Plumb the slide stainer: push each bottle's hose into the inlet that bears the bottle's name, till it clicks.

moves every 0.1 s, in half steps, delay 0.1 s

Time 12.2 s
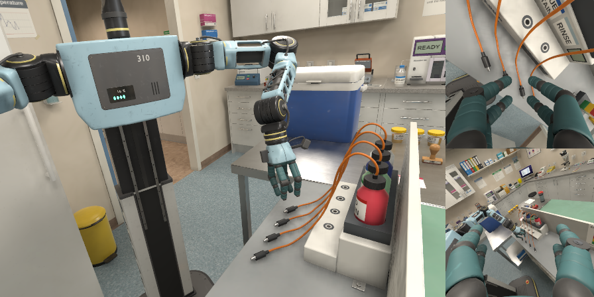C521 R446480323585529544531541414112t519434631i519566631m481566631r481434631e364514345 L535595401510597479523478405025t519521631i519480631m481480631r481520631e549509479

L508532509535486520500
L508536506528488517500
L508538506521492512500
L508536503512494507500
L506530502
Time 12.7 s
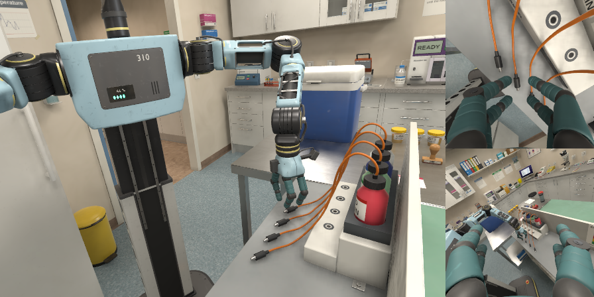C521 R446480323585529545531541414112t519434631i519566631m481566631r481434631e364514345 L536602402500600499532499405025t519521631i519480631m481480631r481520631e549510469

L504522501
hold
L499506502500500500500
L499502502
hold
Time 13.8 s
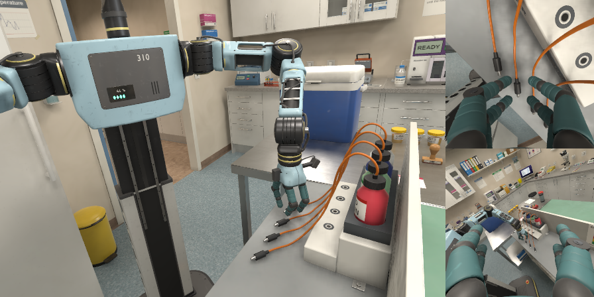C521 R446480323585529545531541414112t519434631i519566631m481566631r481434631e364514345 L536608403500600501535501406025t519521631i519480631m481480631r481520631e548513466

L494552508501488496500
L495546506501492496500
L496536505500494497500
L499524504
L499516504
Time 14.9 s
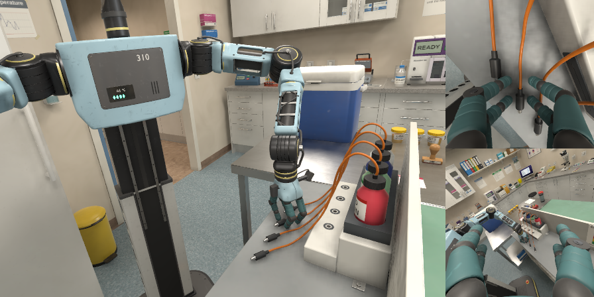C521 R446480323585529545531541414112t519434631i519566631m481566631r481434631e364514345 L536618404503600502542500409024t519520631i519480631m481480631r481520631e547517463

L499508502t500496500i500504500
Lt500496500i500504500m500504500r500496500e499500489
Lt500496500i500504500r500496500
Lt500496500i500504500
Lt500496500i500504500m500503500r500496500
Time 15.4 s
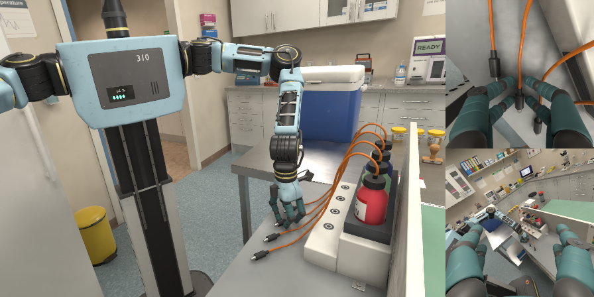C521 R446480323585529545531541414112t519434631i519566631m481566631r481434631e364514345 L535618404503600501542500409011t519513631i519486631m481484630r481516631e547517463

Lt500496500i500504500
Lt500496500i500504500m500503500
Lt500495500i500504500m500498500r500501500
Lt500495500i500504500m500498500
Lt500495500i500505500m500498501
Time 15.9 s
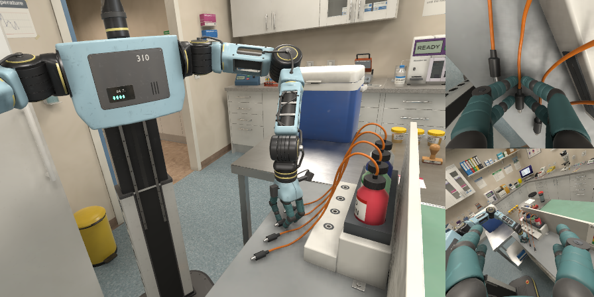C521 R446480323585529545531541414112t519434631i519566631m481566631r481434631e364514345 L535618403503600501542500409002t519509631i519490631m481484630r481515630e547517463

Lt500496500i500503500m500498501r500502501
Lt500482490i500526485m500524489r500476489
Lt500467475i500545460m500544467r500455466
Lt500459461i500551436m500551445r500449444
L502506504
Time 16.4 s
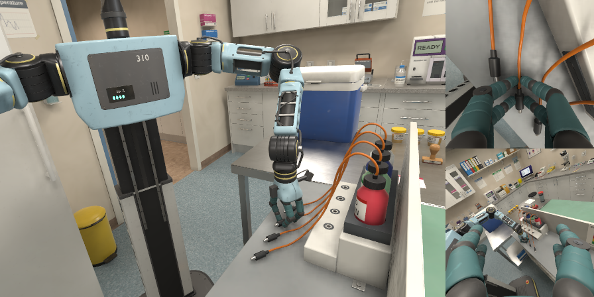C521 R445480323585529545531541414112t519434631i519566631m481566631r481434631e364514345 L535618403504600502542500409000t518508631i519491631m481488629r481512630e547517462

Lm500549446r500451445
hold
Li500550438
Lt500459463
L502502504501502496500
L500496503499506492500
L499486504498510483500
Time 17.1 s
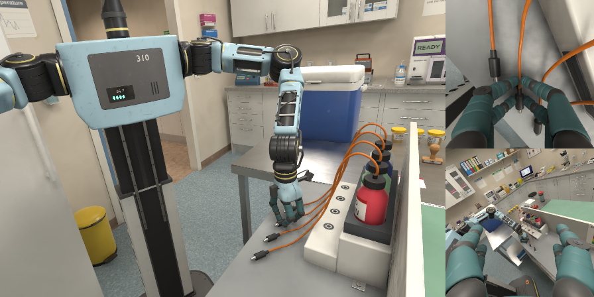C521 R446480323585529545531541414112t519434631i519566631m481566631r481434631e364514345 L535618404505600501541499409000t518508631i519492631m481488629r481512630e547517462

L499474504497516475500
L499464507493520467500
L501460508493522461500
L505460509492524458500
L510466513492526455500e501502511
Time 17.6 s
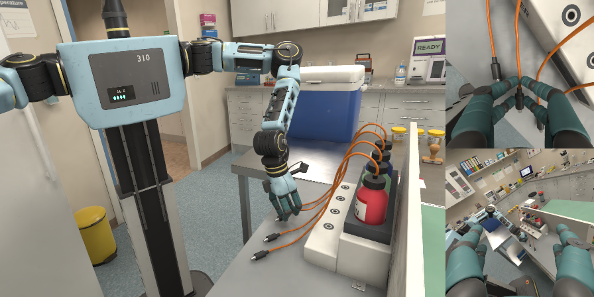C521 R446480323585529545531541414112t519434631i519566631m481566631r481434631e364514345 L536612405526597496527488405000t518508631i519492631m481488629r481512630e548514464

L518470516492526455500e501510518
L522474520492526455500
L524476521492526455500e500518528
L525476523492528455500e498522529
L525476523492528455500e497526536
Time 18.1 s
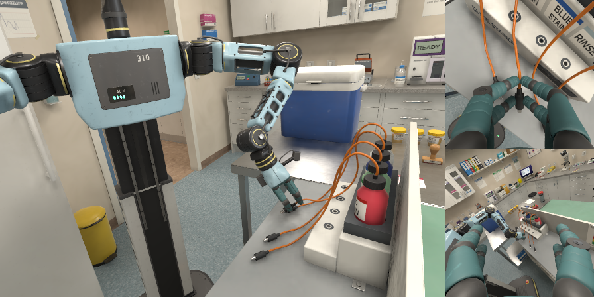C521 R446480323585529545531541414112t519434631i519566631m481566631r481434631e364514345 L541607408552584483504478402000t518508631i519492631m481488629r481512630e548516469

L525476523492528455500e497522536
L525478523490526454500e497520533
L525478523490526454500e494524536
L525480523490526454500e495522539
L527478524492526455500e494520543
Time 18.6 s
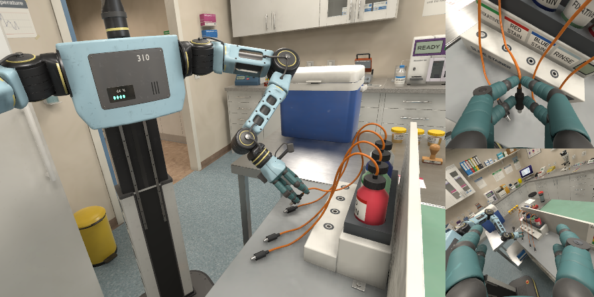C521 R446480323585529545531541414112t519434631i519566631m481566631r481434631e364514345 L547602411570564467479475406000t518508631i519492631m481488629r481512630e547520477

L527478524492528455500e492516542
L527478524492528455500e491516544
L527478524490528454500e491512541
L525478523490526454500e490512538
L528480520490526454500e492510529
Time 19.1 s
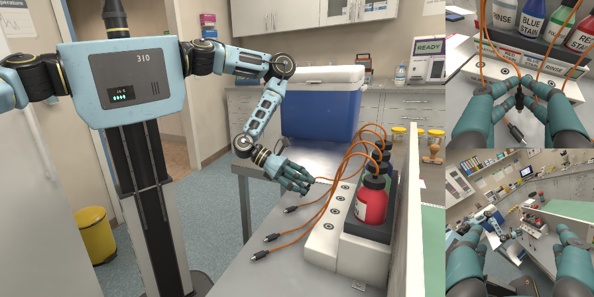C521 R446480323585529545531541414112t519434631i519566631m481566631r481434631e364514345 L553597415578538451455480413000t518508631i519492630m481488629r481512630e546523486

L530484514492528455500e493510522
L534490499492528455500
L538496484492528455500
L537504466491524460500e495530478
L537508453493522464500
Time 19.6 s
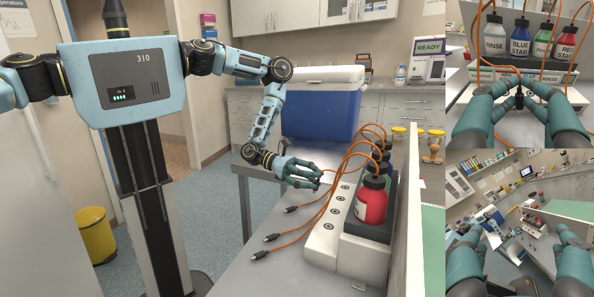C521 R446480323585529545531541414112t519434631i519566631m481566631r481434631e364514345 L560595414575511435435492424000t518508631i519492630m481488629r481512630e544526487

L533510442495516473500
L526508439498512480500
L518506442
L511504450
L507502462
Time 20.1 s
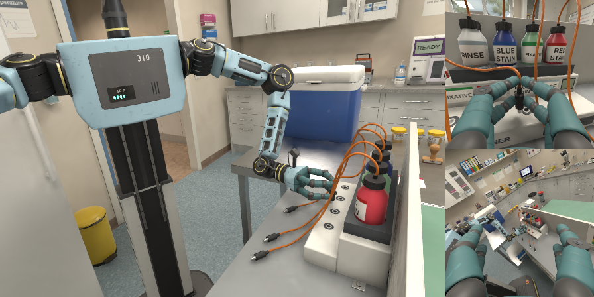C521 R446480323585529545531541414112t519434631i519566631m481566631r481434631e364514345 L565596402570500429429500430000t518508631i519492630m481488629r481512630e544532479

L504500472
hold
L501498493
hold
hold
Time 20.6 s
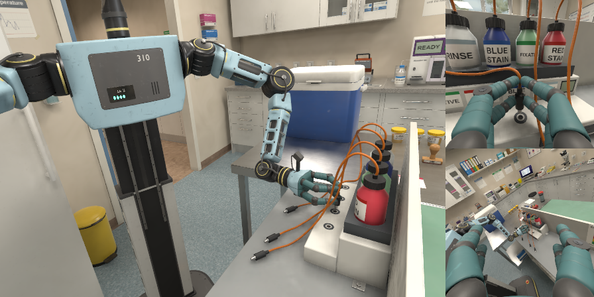C521 R446480323585529545531541414112t519434631i519566631m481566631r481434631e364514345 L566597398570500429429500430000t518508631i519492630m481488629r481512630e543532477

hold
L497504500501500498500
L493510499502500497500
L493512499
L494512501
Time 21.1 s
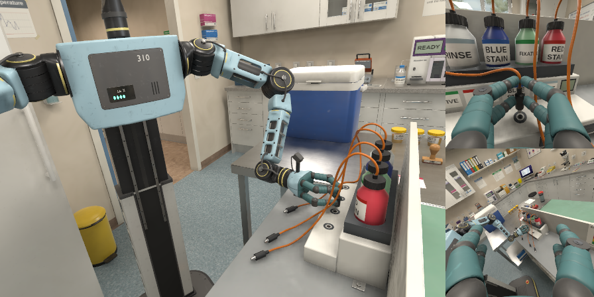C521 R446480323585529545531541414112t519434631i519566631m481566631r481434631e364514345 L566598398570500429429501430000t518508631i519492630m481488629r481512630e543533476

L497510500
L499510502
L499510502
L499508502
hold
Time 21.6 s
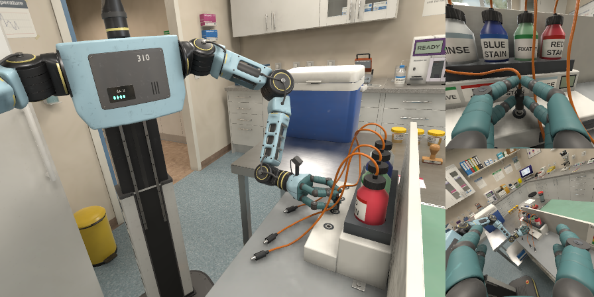C521 R446480323585529545531541414112t519434631i519566631m481566631r481434631e364514345 L565600398570500429429502430000t519508631i519492630m481488629r481511629e542535475

Lm500548447
hold
hold
hold
hold
L500508500
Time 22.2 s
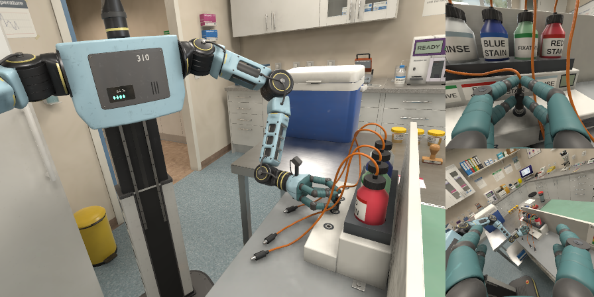C521 R446480323585529545531541414112t519434631i519566631m481566631r481434631e364514345 L565600398570500429429502430000t519508631i519492630m481488629r481511629e542535475

L500514500
L500518500
L500522500
L500524500
L500526500
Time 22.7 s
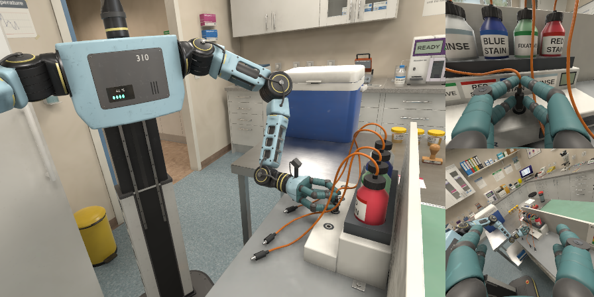C521 R445479323585529545531540414112t519434631i519566631m481566631r481434631e364514345 L565602398570499429429502430000t519508631i519492630m481488629r481511629e541537474

L501526498
hold
hold
L503518500
hold
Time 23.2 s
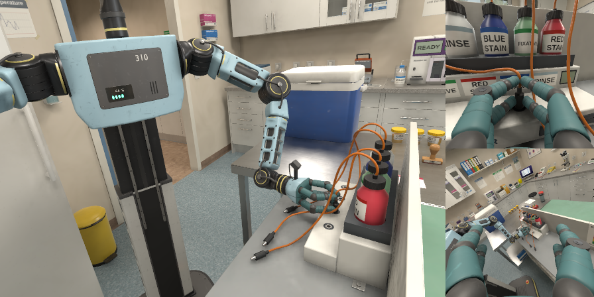C521 R445479324585528545531540414112t519434631i519566631m481566631r481434631e365514345 L565603398570499429429502430000t519508631i519492630m481488629r481511629e541538473

hold
L503508500
L501500498
L501496498
L501494498
hold
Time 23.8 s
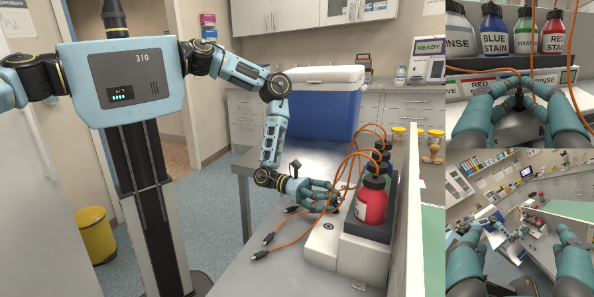C521 R446480323585529545531541414112t519434631i519566631m481566631r481434631e365514345 L565602398570500429429502430000t519508631i519492630m481488629r481511629e542537474

hold
hold
hold
L501498498t500459464i500549440m500548448r500452447
L501500498t500470478i500541463m500540468r500460467
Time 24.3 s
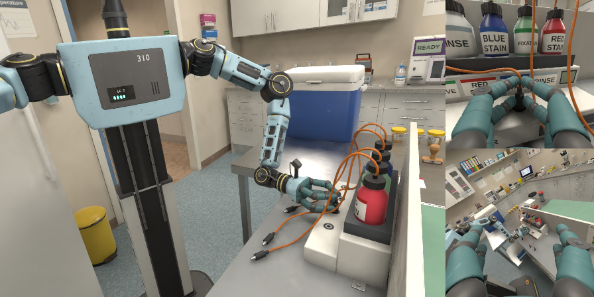C521 R446480323585529545531541414112t519434631i519566631m481566631r481434631e364514345 L565602398570501429429502430000t519508631i519492630m481488629r481511629e542536474

Lt500493495i500514491m500515493r500486493
Lt500511500i500490500m500493501r500507501
L498496503t500513501i500486501m500491502r500510502
L491494508t500514501i500484501m500490502r500510501
L482488519499498502500t500507501i500490501r500509502
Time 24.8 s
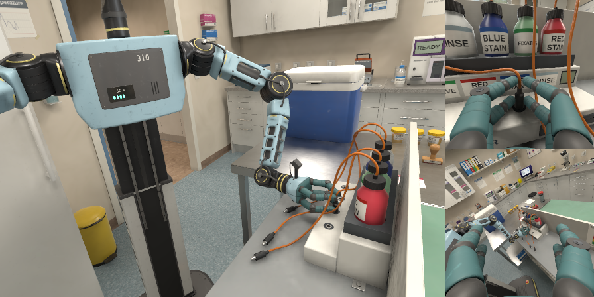C521 R446480323585529545531541414112t519434631i519566631m481566631r481434631e364514345 L565602398570500429429502430018t519518631i519484630m481482630r481517630e542536475

L472482529501496506500t500501500i500497500m500498500r500507501
L461476540503492512500i500501500
L453470547505488519500r500499500e511468534
L453470547506484531500t500499500m500501500r500497500
L454472542507480536500
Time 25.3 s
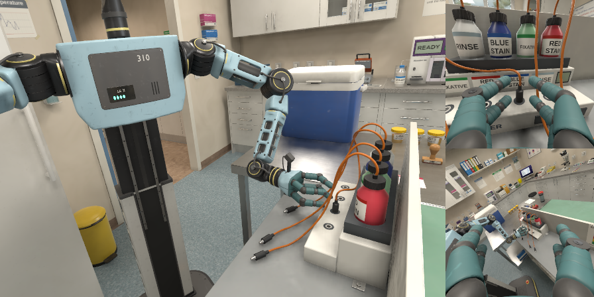C521 R446480323585529545531541414112t519434631i519566631m481566631r481434631e364514345 L559598405573507432432497427026t519521631i519479631m481479631r481524632e543531481

L461480536509478540500
L468486528509476543500
L477494520511476544500
L482502514510476546500
L487504510510476546500
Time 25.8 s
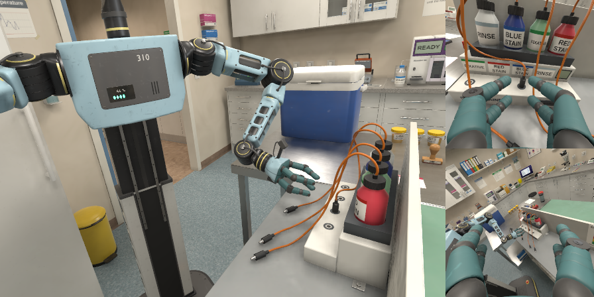C521 R446480323585529545531541414112t519434631i519566631m481566631r481434631e364514345 L552596411577533446447485416025t519521631i519479631m481479631r481521631e545526487

L487504507510476546500
L488504508511476544500
L487504507511476544500
L489504507511474544500
L489506507510474546500
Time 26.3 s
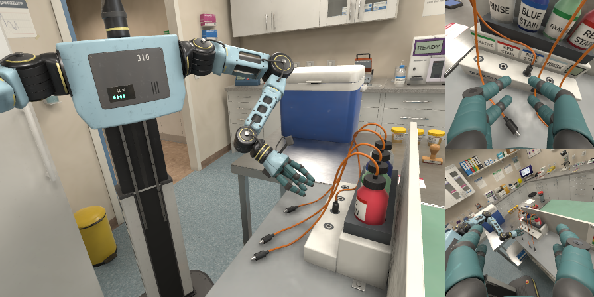C521 R446480323585529545531541414112t519434631i519566631m481566631r481434631e364514345 L550598413570560462468479408025t519521631i519479631m481479631r481521631e545522488

L491506508510474546500
L491506508510476546500
L491506508510476546500
L491506508510476546500
L489506507510476546500
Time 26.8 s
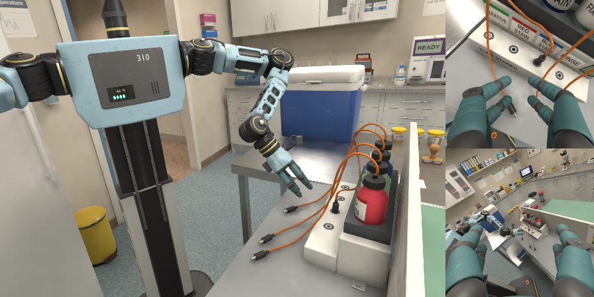C521 R446480323585529545531541414112t519434631i519566631m481566631r481434631e364514345 L548600415553582478491479403025t519521631i519479631m481479631r481521631e546518489

L489506507510476546500
L491506508510476546500
L491506508511474544500
L494510508511474544500
L495514506511476544500
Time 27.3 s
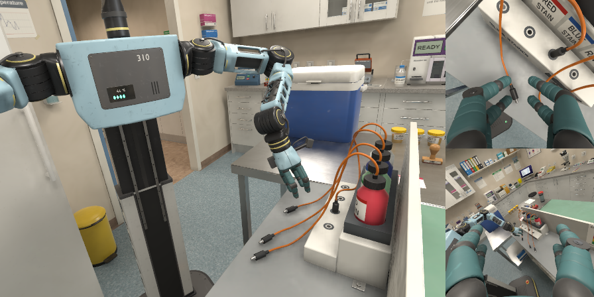C521 R446480323585529545531541414112t519434631i519566631m481566631r481434631e364514345 L546602416528595491514487402025t519521631i519479631m481479631r481521631e546517489

L496516505508478542500
L496518505507480536500
L496516502506486528500
L499514502505490519500
L499510502
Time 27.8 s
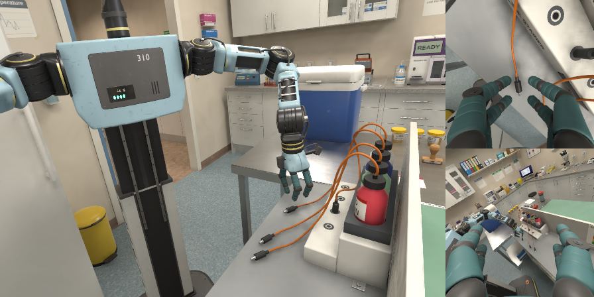C521 R446480323585529545531541414112t519434631i519566631m481566631r481434631e364514345 L545605417504600499529498404025t519521631i519479631m481479631r481521631e547517487

hold
hold
hold
hold
L500506503500496500500
L499514504500494500500
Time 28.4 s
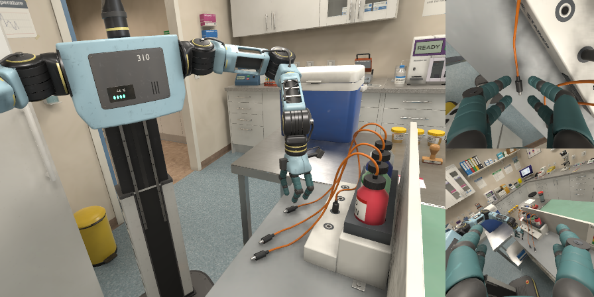C521 R446480323585529545531541414112t519434631i519566631m481566631r481434631e364514345 L545606417501600500531500405025t519521631i519479631m481479631r481521631e547518486

L498526506501488498500
L499536507500486497500
L499544507501486496500
L499546507500486497500
L501542506500490497500
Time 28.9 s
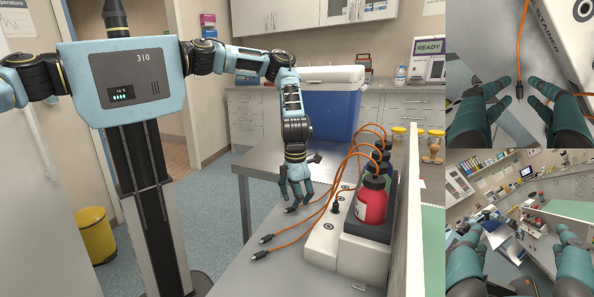C521 R446480323585529545531541414112t519434631i519566631m481566631r481434631e364514345 L545614418502600501539500408025t519521631i519479631m481479631r481521631e546520484

L499534504
L500522503
L499514502500498500500
L499506502
hold
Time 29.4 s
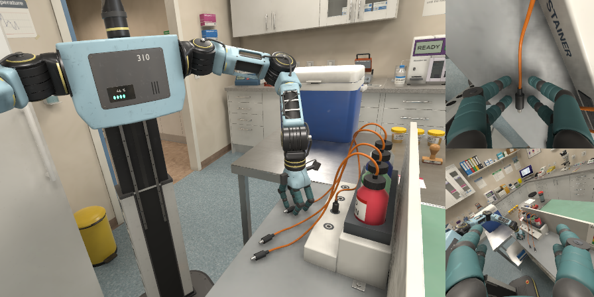C521 R446480323585529545531541414112t519434631i519566631m481566631r481434631e364514345 L545618418503600501542500409025t519521631i519479631m481479631r481521631e546522483

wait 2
L499506502t500495500i500504500m500504500r500495500
L499508502
Lt500495500i500504500r500495500
Lt500495500i500504500m500504500r500495500
L499508504t500495500i500504500m500504500r500495500
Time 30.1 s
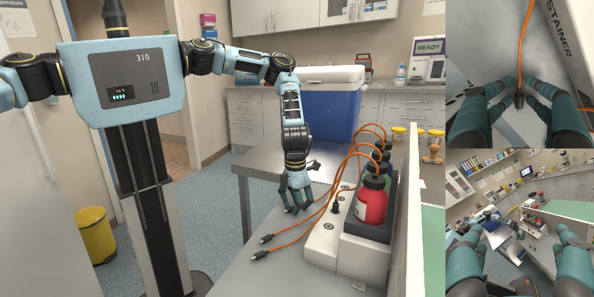C521 R446480323585529545531541414112t519434631i519566631m481566631r481434631e364514345 L545618418502600501542500409017t519516631i519483631m481482631r481518631e546522483

Lt500495500i500504500r500495500
Lt500495500i500504500m500504500r500495500
Lt500495500i500504500m500504500r500495500
Lt500495500i500504500m500504500r500495500
Lt500495500i500504500m500499500r500499500
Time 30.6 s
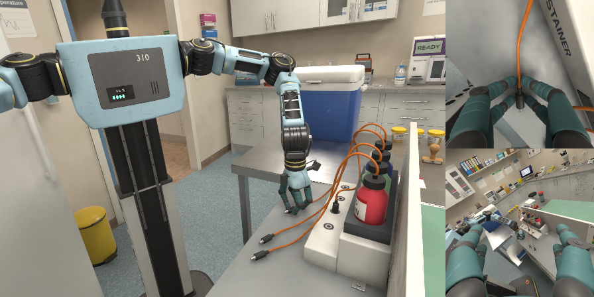C521 R446480323585529545531541414112t519434631i519566631m481566631r481434631e364514345 L545618418502600500542499409004t519508631i519488631m481486631r481516631e546522483

Lt500494500i500505500
Lt500494500
Lt500497499i500503499m500501500r500498500
Lt500480488i500529483m500528486r500472486
Lt500466473i500547458m500547463r500453462
